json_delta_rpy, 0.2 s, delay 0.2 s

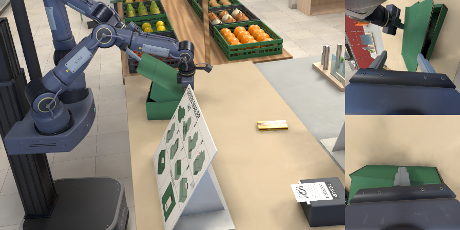R 625 -42 63, 1 26 -97, -3 -97 -26, 0. L 451 14 253, 69 -2 -72, -72 2 -69, 80. Base. Camera 689 -1698 859, -8 88 -47, 100 4 -9

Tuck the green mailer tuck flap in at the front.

{"left": {"position": {"x": -6.9, "y": 0.2, "z": -21.3}, "rotation": {"roll": -0.4, "pitch": -1.8, "yaw": -0.1}}}
